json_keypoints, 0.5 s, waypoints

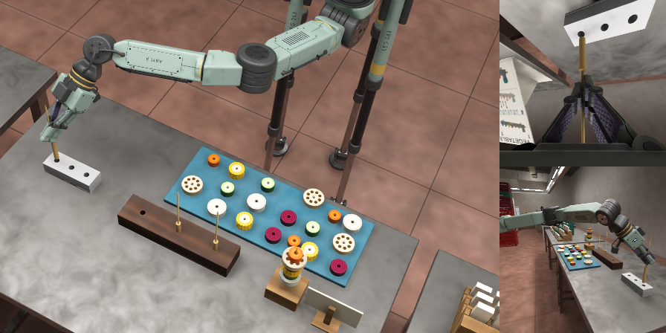R 735 -640 149, 59 -40 -70, 55 83 0, 2. Base. Camera 1695 -48 1457, -60 -6 -80, -20 98 8
{"arm": {"points": [663.5, -592.7, 233.5, 728.6, -649.2, 149.3, 740.6, -631.1, 149.3]}, "base": [0.0, 0.0, 0.000]}

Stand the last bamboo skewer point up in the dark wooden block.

{"arm": {"points": [729.8, -412.8, 250.9, 801.4, -460.6, 166.7, 810.6, -442.8, 166.9]}, "base": [0.1, 0.1, 0.000]}
